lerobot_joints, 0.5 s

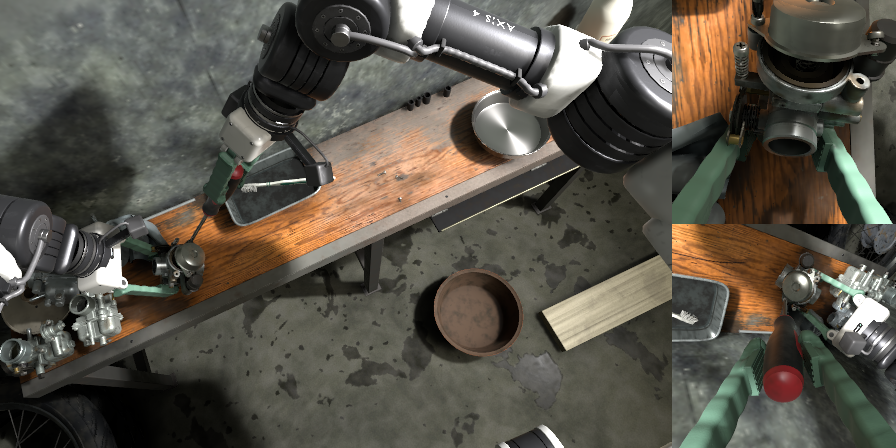R joints 144 -4 -72 54 -76 7 121, 759 147 236, 10 55 -83, -51 74 43, 26. L joints 145 34 -117 64 -65 35 -159, 762 322 27, -8 -34 -94, -98 22 0, 42. Torso joints 43. Camera 421 102 805, 35 -11 -93, -42 -91 -5
{"right_j1.pos": 144.0, "right_j2.pos": -3.8, "right_j3.pos": -72.5, "right_j4.pos": 54.1, "right_j5.pos": -76.0, "right_j6.pos": 7.4, "right_j7.pos": 121.1, "right_grip.pos": 21, "left_j1.pos": 145.3, "left_j2.pos": 33.7, "left_j3.pos": -117.2, "left_j4.pos": 63.5, "left_j5.pos": -64.8, "left_j6.pos": 35.0, "left_j7.pos": -158.7, "left_grip.pos": 34, "t1.pos": 42.6}

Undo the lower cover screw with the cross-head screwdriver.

{"right_j1.pos": 150.9, "right_j2.pos": -2.7, "right_j3.pos": -87.1, "right_j4.pos": 58.0, "right_j5.pos": -65.4, "right_j6.pos": 19.4, "right_j7.pos": 69.0, "right_grip.pos": 0, "left_j1.pos": 145.8, "left_j2.pos": 33.9, "left_j3.pos": -117.1, "left_j4.pos": 63.8, "left_j5.pos": -65.1, "left_j6.pos": 35.4, "left_j7.pos": -158.8, "left_grip.pos": 27, "t1.pos": 32.6}
